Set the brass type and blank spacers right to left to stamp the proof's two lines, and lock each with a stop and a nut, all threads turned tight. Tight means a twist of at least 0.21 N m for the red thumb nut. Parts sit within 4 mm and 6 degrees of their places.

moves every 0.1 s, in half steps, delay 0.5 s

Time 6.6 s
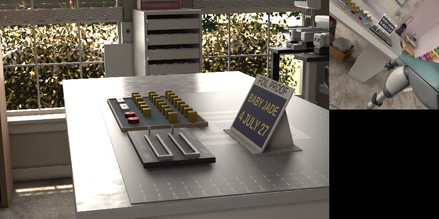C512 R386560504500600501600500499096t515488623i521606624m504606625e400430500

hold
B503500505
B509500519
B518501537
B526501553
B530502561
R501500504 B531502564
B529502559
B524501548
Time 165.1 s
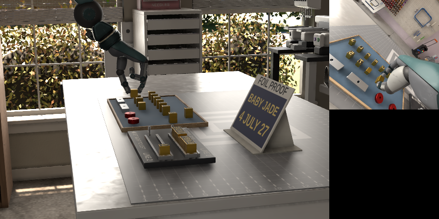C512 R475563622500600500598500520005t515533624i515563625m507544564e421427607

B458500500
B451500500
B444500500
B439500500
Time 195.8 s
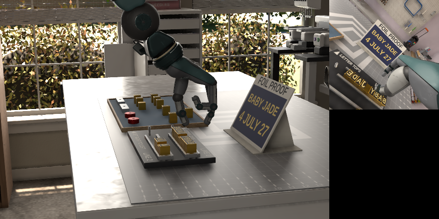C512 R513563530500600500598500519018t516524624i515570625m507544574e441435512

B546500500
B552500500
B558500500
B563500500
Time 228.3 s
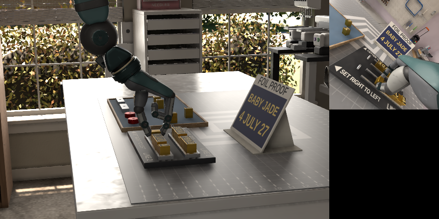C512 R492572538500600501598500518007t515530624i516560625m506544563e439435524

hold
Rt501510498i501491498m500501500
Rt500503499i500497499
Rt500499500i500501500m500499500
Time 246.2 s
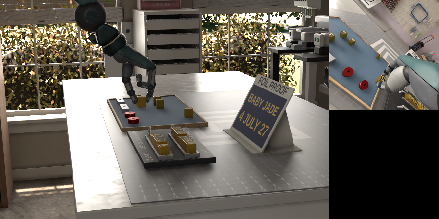C512 R482563589500600500598500519005t515534624i516563625m507544564e427427575

R501498493 B455500500
B447500500
B441500500
B441500500
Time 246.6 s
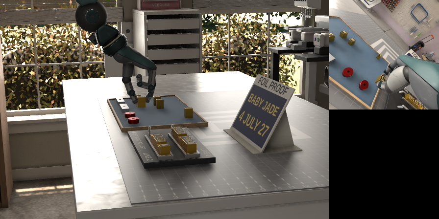C512 R482563587500600500598500519005t515534624i516563625m507544564e428427572

B444500500
B452500500
B463500500
B478500500
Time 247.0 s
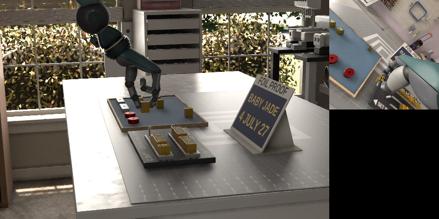C512 R486563568500600500598500519005t515534624i516563625m507544564e432427550

hold
hold
hold
hold
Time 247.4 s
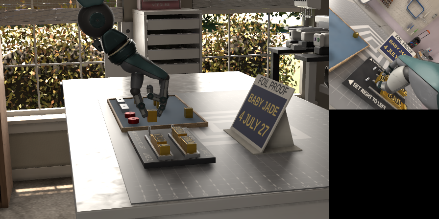C512 R490563544500600500598500519005t515534624i516563625m507544564e436427530

hold
hold
hold
hold
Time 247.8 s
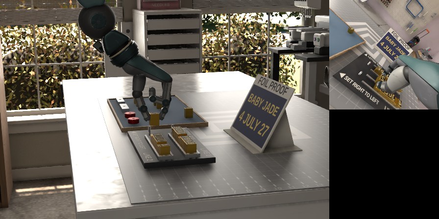C512 R491563543500600500598500519005t515534624i516563625m507544564e436427528

hold
R499508498
R499518496502502499500
R499530498502504499500
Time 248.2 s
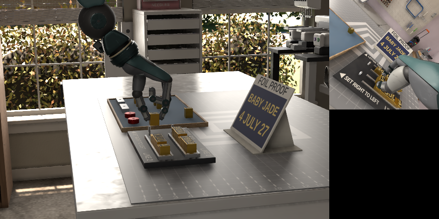C512 R491563542500600500598500519005t515534624i516563625m507544564e436427528

R499538498503504501500
R499532498
R499522498
R501512497
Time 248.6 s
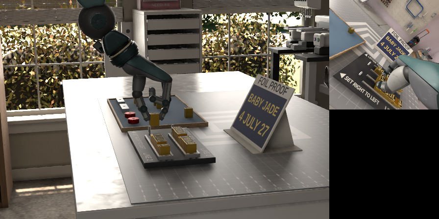C512 R491565542500600500598500519005t515534624i516563625m507544564e437428528

R500506496
R501502497
R501502497
R500502500
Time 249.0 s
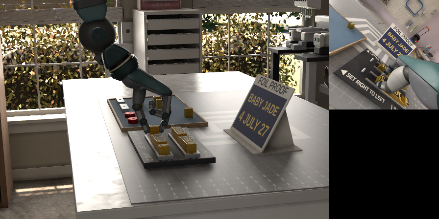C512 R491571542499600501599500517005t515534624i516563625m507544564e438435528

hold
hold
hold
Rt501506498i501493498
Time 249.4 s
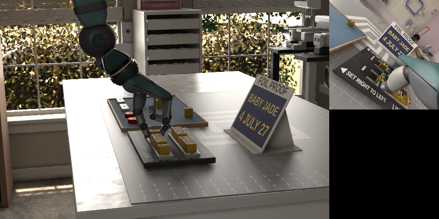C512 R491573541499600501599500517005t515534624i516563625m507544564e439436528

R500502500t500501500i500500501
Rt500498500i500502500
Rt500496500i500504500
Rt500496500i500504500
Ri500503500
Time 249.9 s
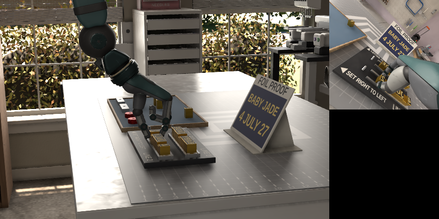C512 R491573541500600501599500517005t515534624i516563625m507544564e439436528

Rt500496500m500499505
Rt500496500m500500506
Rm500500506
Ri499501500m500500506
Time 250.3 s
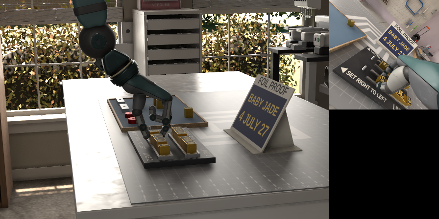C512 R491573541500600501599500517011t515530624i516567625m507544564e439436528

Rm500500502
R500496500m500500502
R500490500m500500502
R500482500500498500500
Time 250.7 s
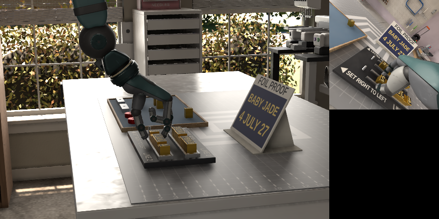C512 R491573541500600501599500517015t515526624i516569625m507544569e439436528

R503468503
R510456504498498501500t500499500
R525458507497498499500
R537476511499498498500
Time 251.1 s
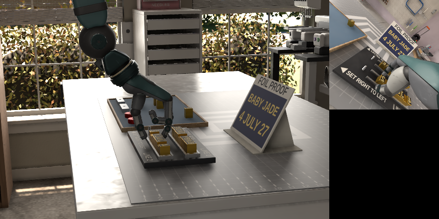C512 R491573541500600501599500517017t515525624i515570625m507544572e439435528

R532490511500498500500
R517498506
hold
hold
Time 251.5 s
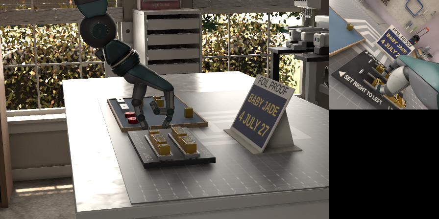C512 R492565542500600500598500518017t515525624i515570625m507543574e437429528

hold
B502500500
B509500500
B519500500
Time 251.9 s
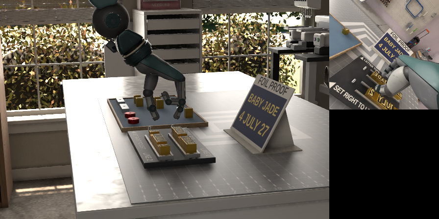C512 R498563544500600500598500519017t515524624i515570625m507544574e437429528

B529500500
B538500500
B546500500
B553500500
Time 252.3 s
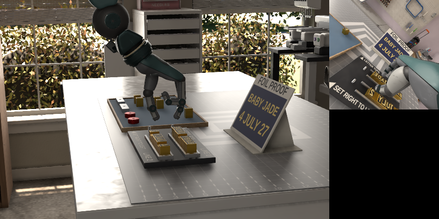C512 R498563544500600500598500519017t515524624i515570625m507544574e437429529

B559500500
B564500500
B568500499
B569500499
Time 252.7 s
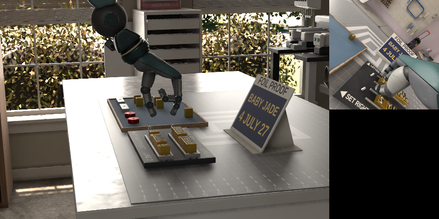C512 R495563557500600500598500519017t515524624i515570625m507544574e434429545

B569500500
B568500500
B566500500
B562500500
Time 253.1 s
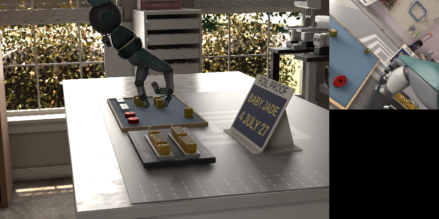C512 R490563583500600500598500519017t515524624i515570625m507544574e429429571

B556500500
B549500500
B541500500
B532500500
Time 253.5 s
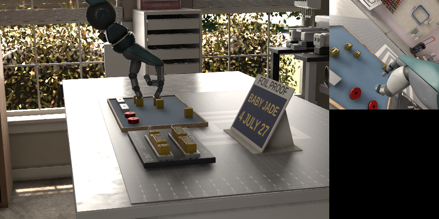C512 R484563615500600500598500519017t515524624i515570625m507544574e423429600

B523500500
B513500500
hold
hold
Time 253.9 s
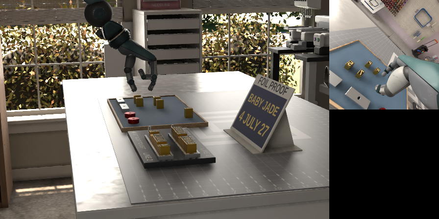C512 R480563635500600500598500519017t515524624i515570625m507544574e419429621

R499516503 B500500500
R497532510
R497542510500498500500
R499544503
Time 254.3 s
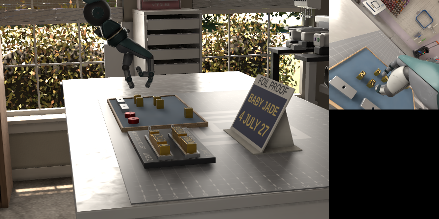C512 R479563643500600500598500519017t515524624i515570625m507544574e418429627

R499534498t501504499i501496499
R499520498t500504500i500495500
R500510500
R500506500t500502501i500497501
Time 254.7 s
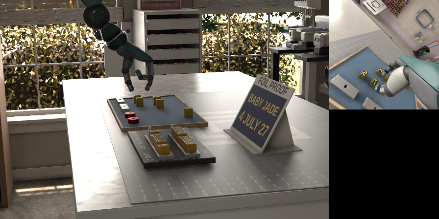C512 R478569644500600500598500519017t515524624i515570625m507544574e419434628

Rt500503500i500495500
Rt500503500i500494500
Rt500504500i500494500
Rt500501500i500497499
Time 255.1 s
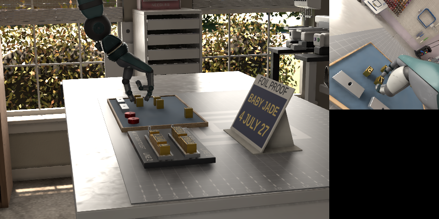C512 R478574644500600500598500519012t515528624i515566625m507544574e420439629

Rt501507498i501493497m500500498
Rt501512497i502489496m500500497
R498498501t501513496i502488496m500500497
R498488501t501513496i502488496m500500497
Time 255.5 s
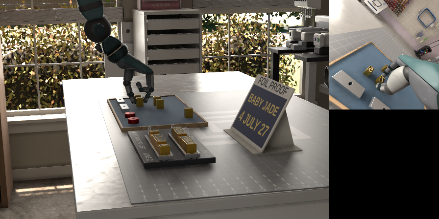C512 R478575644500600500598500519009t515529624i515562626m507544574e420440628

R500474500i502487496m500500497
R495456498m500500497
R488444496m500500497
R472456490500500500500
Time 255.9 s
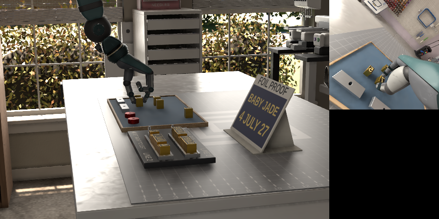C512 R478575644500600500598500519007t515530624i516560625m507544571e420440629

R462476487m500500497
R473492491
R490498497m500500497
hold
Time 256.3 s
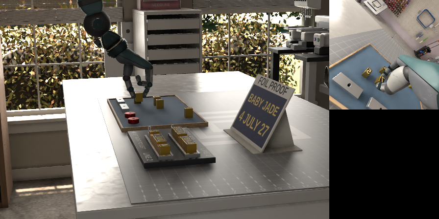C512 R477568644500600500598500519007t515531624i516560625m507544568e418431628

hold
Rm500501499 B498500500
B491500500
B481500500
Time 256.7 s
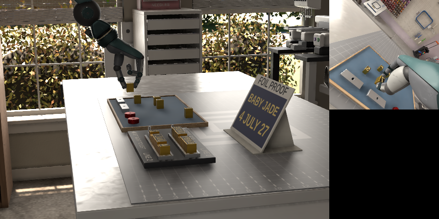C512 R472563642500600500598500519007t515530624i516560625m507544565e417427627

B470500500
B461500500
B453500500
B446500500
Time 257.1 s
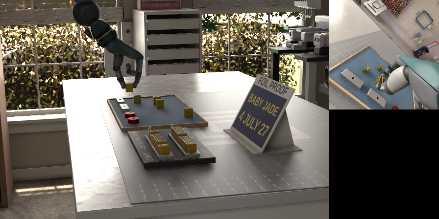C512 R472563642500600500598500519007t515530624i516560625m507545563e417427626

B440500500
B435500500
B432500500
B431500500
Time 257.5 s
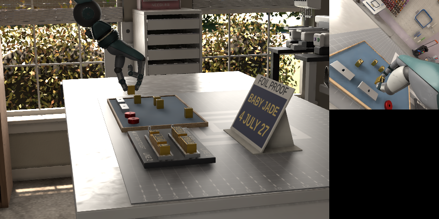C512 R474563628500600500598500519007t515530624i516560625m507545563e420427611

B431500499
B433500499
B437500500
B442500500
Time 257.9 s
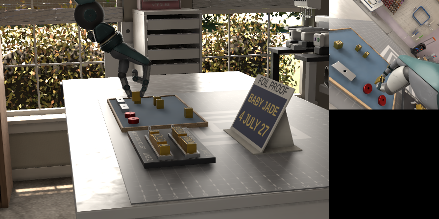C512 R480563598500600500598500519007t515530624i516560625m507545563e426427584

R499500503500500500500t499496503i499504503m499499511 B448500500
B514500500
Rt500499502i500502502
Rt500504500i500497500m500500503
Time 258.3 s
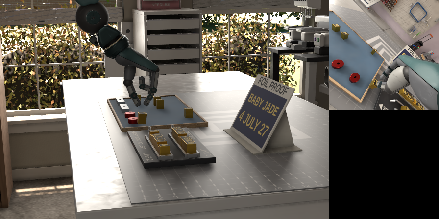C512 R485563573500600500598500519000t516539622i517551623m507545563e431427555

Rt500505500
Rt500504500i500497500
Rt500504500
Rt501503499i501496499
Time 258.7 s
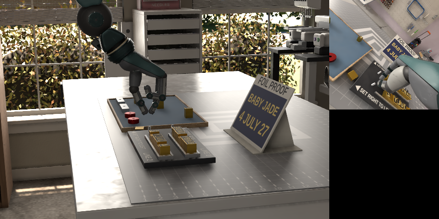C512 R488561556499600504598500519000t515536624i516554625m506544573e432427552

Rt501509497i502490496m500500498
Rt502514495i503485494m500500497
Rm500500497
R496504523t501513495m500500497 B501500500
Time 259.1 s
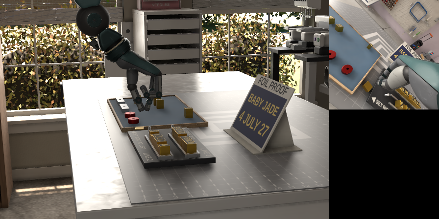C512 R485563574501600498598500520000t515540624i516553626m506544574e431427554

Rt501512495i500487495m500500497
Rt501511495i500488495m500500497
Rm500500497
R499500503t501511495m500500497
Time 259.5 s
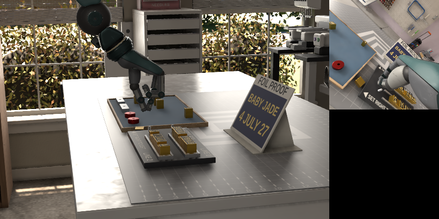C512 R487563564500600501598500519000t515541624i519550625m506544572e432427552

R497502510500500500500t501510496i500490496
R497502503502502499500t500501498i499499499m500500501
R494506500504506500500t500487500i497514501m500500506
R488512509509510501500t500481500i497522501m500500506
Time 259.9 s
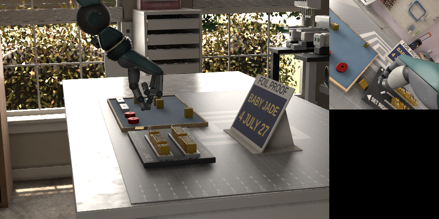C512 R486563566500600500598500519000t515541624i519550625m506544568e432427553

R484516519512514502500t500483501i497520501m500500506
R483518522513514501500t500491501i498511500
R483518517513514501500i499503499
R489512511509510501500i499500499
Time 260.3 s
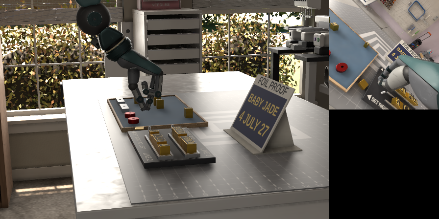C512 R485564567500600502599500517000t515538623i519552625m506543568e432427553

R494506507504506500500t500501500
R497504503503502501500i499499500
hold
R500500500t500501500
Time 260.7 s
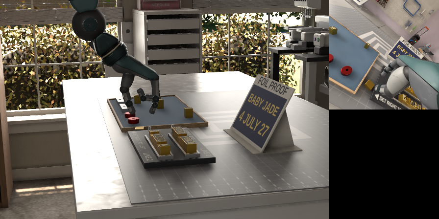C512 R482567571500600510600500508020t515522624i516571626m506543574e432430555

hold
R500502500
R499512498504504499500
R499526496506510500500
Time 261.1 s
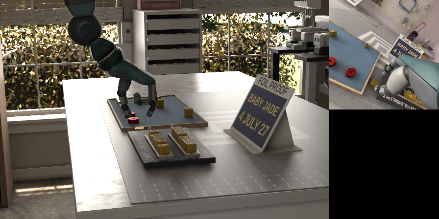C512 R481569572499599514600500504019t515523624i515571626m506543574e432431556

R500538494509512501500
R500540496506510500500
R499530498504506500500t501504499i501495499m500500499
R500516500t500504500i500495500m499500500
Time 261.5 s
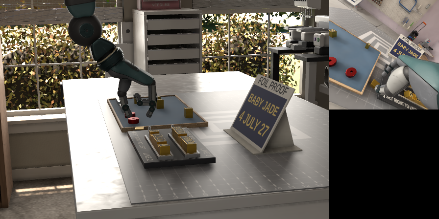C512 R481570572500599514600500503019t515524624i515571626m506543574e433432556

R499508498m500500501
R500504500t500502501i500497501m500500501
R500502500t500503500i500496500
Rt500504500i500495500
